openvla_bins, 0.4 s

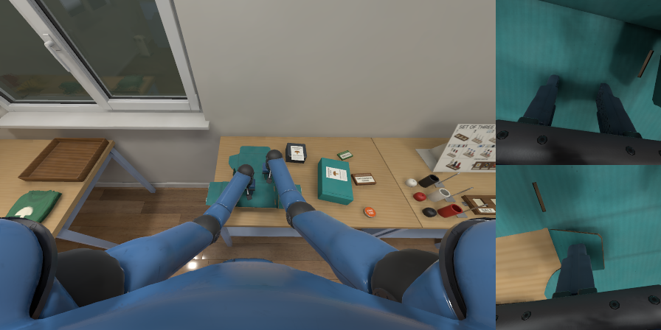R 128 63 990, 1 45 89, -100 -3 3, 0. L -9 160 957, 0 57 82, -100 -1 1, 50. Base. Head 0 55. Camera 890, 0 -57 -82

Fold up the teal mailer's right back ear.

124 126 125 128 128 128 0 128 128 128 128 128 128 135 128 128 128 128 128
